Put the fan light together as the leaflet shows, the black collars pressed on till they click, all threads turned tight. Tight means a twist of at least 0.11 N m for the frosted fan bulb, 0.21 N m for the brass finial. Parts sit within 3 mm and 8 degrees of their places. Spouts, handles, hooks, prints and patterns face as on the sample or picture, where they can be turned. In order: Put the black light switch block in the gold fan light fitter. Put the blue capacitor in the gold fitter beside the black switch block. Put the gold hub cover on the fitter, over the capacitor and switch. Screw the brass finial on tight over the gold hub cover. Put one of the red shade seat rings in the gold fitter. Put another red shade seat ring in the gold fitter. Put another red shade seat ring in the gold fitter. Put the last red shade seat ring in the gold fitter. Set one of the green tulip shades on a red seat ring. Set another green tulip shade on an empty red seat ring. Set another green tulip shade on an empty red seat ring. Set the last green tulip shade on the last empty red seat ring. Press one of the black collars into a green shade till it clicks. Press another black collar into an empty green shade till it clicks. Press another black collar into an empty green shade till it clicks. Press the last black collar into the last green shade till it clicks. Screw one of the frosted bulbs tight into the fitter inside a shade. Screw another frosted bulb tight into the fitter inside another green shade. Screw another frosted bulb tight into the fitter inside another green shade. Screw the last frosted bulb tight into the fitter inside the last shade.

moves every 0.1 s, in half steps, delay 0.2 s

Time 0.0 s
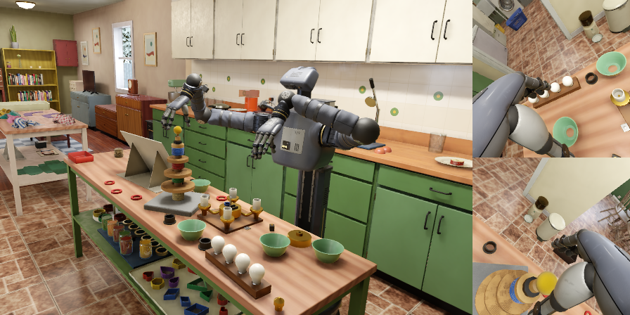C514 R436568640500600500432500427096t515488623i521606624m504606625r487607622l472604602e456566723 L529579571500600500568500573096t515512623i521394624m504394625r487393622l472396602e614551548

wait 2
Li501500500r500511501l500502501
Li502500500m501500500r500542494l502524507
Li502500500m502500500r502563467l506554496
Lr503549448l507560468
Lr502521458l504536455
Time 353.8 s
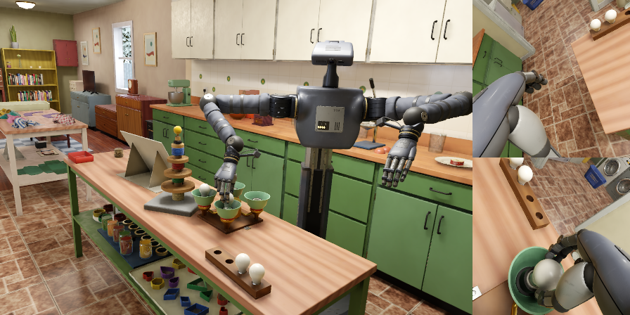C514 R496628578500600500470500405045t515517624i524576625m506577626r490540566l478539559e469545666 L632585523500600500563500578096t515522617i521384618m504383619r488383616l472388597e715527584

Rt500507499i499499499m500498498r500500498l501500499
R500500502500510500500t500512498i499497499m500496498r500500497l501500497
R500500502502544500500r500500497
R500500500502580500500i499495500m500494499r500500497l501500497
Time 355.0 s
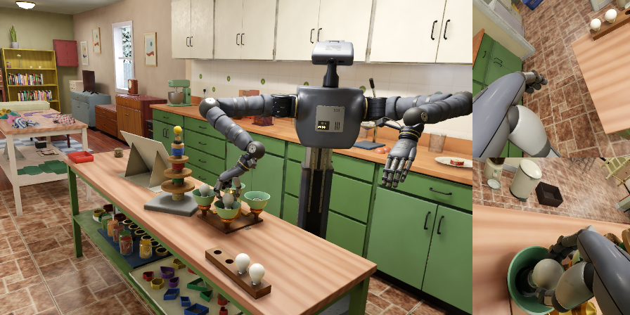C514 R496628578500600500400500508042t515518624i524575625m506575625r491540558l479540553e472546632 L632586523500600500563500578096t515522617i521384618m504383619r488383616l472388597e715527584

R502500502502604500500
R502500502500602500500
R502500500500602500500r500501499l500501499
R502500500500602500500e502506498
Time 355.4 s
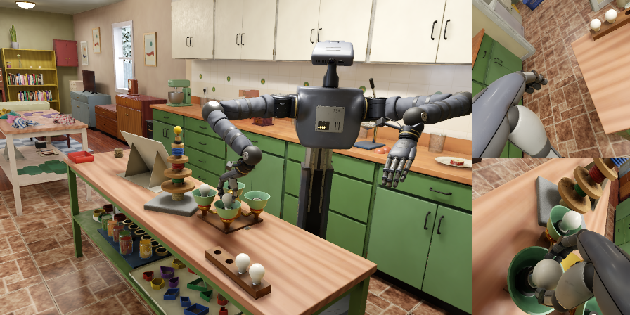C514 R496628578500600500434500575042t516518624i524575625m507575625r490541557l479541552e477549621 L632585523500600500563500578096t515522617i521384618m504383619r488383616l472388597e715527584

R502500500500604500500
R502500500500604500500
R502500500500602500500
R500500500500602500500
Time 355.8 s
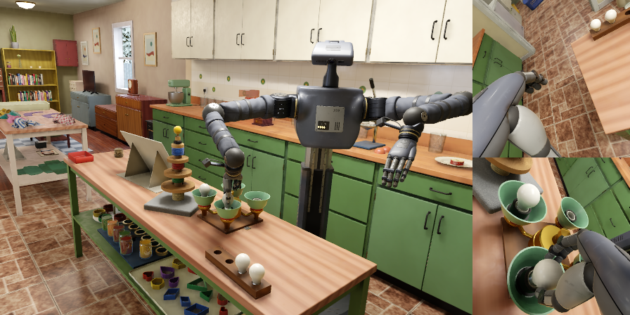C514 R496628578500600500504500600042t516518624i524575625m507575625r490542556l478542551e477551620 L632585523500600500563500578096t515522617i521384618m504383619r488383616l472388597e715527584

R500500500498602500500e480492549
R502500500498602500500
R502498500500602498500
R500500500500602498500
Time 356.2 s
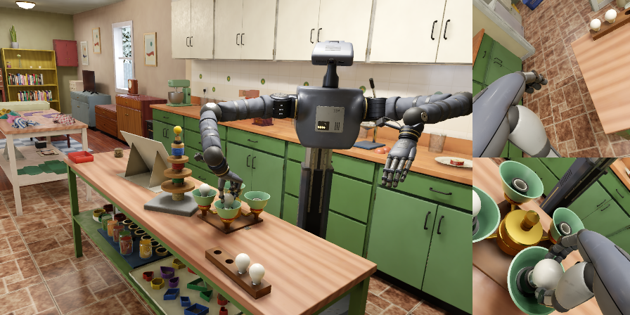C514 R496628578499600500572501569042t516518624i524575625m507575625r490542556l478542551e474551627 L632586523500600500563500578096t515522617i521384618m504383619r488383616l472388597e715527584

R500500500500602500500
R500498500500596500500t499507499i500497500m500496499r500501500
R500498500498566500500t500503500i500499500m500499500
R500498500498522500500t501499500i500501500m500501500r500499500
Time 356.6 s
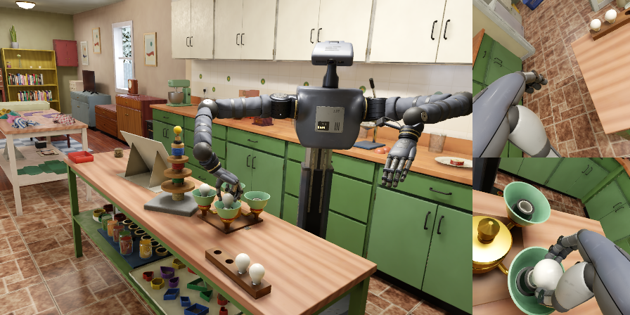C514 R496628578500600501600500501042t516518624i524575625m507575625r490542556l478542551e470549643 L632585523500600500563500578096t515522617i521384618m504383619r488383616l472388597e715527584

R502500500500464500500t501498500i500502500m500502500r500499500
R500500498500418500500t501497500i500503500m500503500
R500502498500396500500t500496500i500504500m500504500e515512415
R500502500502392500500m500504500r500500501l500500501
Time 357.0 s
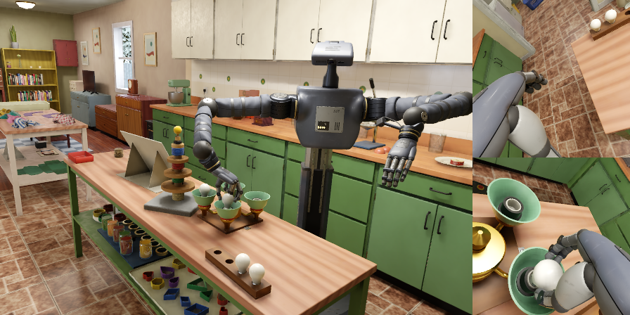C514 R496628578500600500600500501046t516515624i524577625m507577626r490542556l478542551e469548647 L632585523500600500563500578096t515522617i521384618m504383619r488383616l472388597e715527584

R500498500502392500500t499498500r500500503l500498504
R500498502500392500500i500501500r500499503l500499503
R500500502500390502500t499500500i500501500r500499506l501498505
R500500500502390502500r500499505l500500503
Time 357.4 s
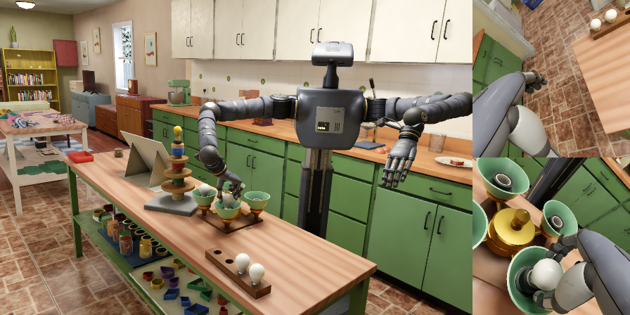C514 R496628578501600500571500571053t516512624i524580625m507581626r490541558l478541553e473551631 L632586523500600500563500578096t515522617i521384618m504383619r488383616l472388597e715528584

R500500500502392502500r500500504l500500503e517494463
R500500500500392500500r500500502l500500502
R500500500500392500500r500500502
R500500502500394502500r500500502
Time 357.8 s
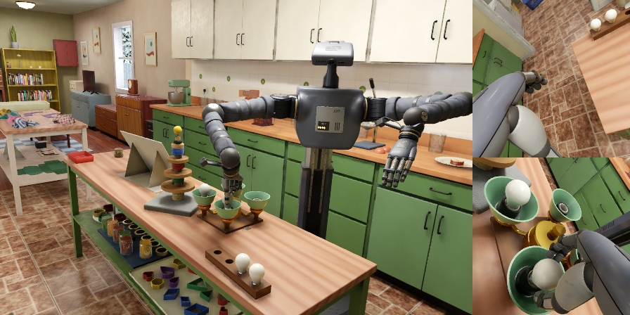C514 R496628578500600500499500600054t515512624i524581625m507581626r490540564l478540557e477551621 L632585523500600500563500578096t515522617i521384618m504383619r488383616l472388597e715527584

R500498500500394502500l501500501e494486508
R500498500500394502500
R500500500500394500500l500499501
R500500500500396500500l500499501
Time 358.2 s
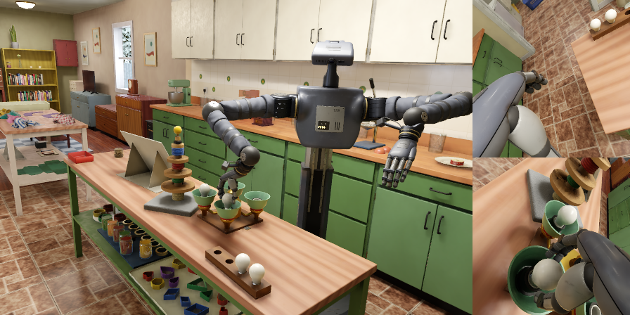C514 R496628578500600500428500569054t515512624i524581625m507581626r490540566l479540559e477549620 L632586523500600500563500578096t515522617i521384618m504383619r488383616l472388597e715527584

R500500502500396500500
R500500500500394500500
R500500500500394500500
R500498500498394500500
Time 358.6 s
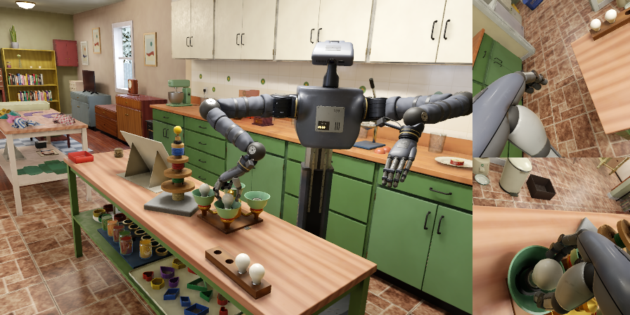C514 R496628578501600500400501499054t515512624i524581625m507581626r490540566l479539560e473547630 L632586523500600500563500578096t515522617i521384618m504383619r488383616l472388597e715527584

R500498502498394500500
R498500502498400500500t500504500i500496500m500495500
R498500500498432500500t500505500i500495500
R496500498498470500500t500505500i500495500m500494500
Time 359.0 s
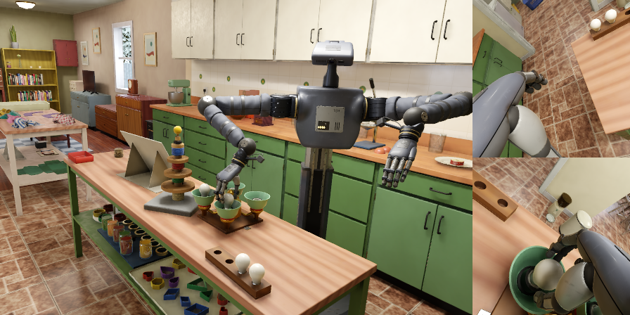C514 R497628578500600501430501429053t515512624i524581625m507581626r490540566l479539560e469546651 L632585523500600500563500578096t515522617i521384618m504383619r488383616l472388597e715527584

R498500498500492500500t500504500i500495500m500499500
Rt500504500i500495500
Rt500501500i499500500m500498499
Rt500506499i499498500m500495499r500500499l500501498
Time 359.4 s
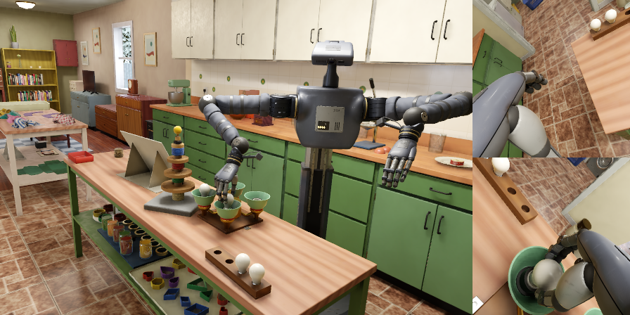C514 R496628578500600500448500415044t515517625i524575625m506576626r490540566l479539560e469545660 L632586523500600500563500578096t515522617i521384618m504383619r488383616l472388597e715527584

R500500500500508500500t501510498i499496499m500494498r500500497l501500497
R500500500500542500500i500495499m500495499l501500497
R500500500500580500500t500510499i500494499m500494499r500500497l501501497
R500500500500600500500r500500497l501500497e506498388
